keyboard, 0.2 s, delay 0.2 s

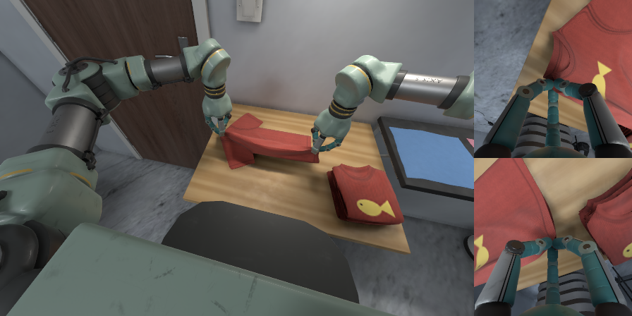R 269 439 362, 0 100 0, 28 0 -96, 2, tips 0 -10 143, 7 4 142, -8 4 142. L -62 436 444, 0 100 0, 69 0 73, 2, tips 0 10 146, 5 -4 148, -9 -5 146. Base. Camera 1349, 0 81 59, 100 0 0

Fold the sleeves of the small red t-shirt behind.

R> d3 r11 w8 z17 L> d2 r11 w9 z36
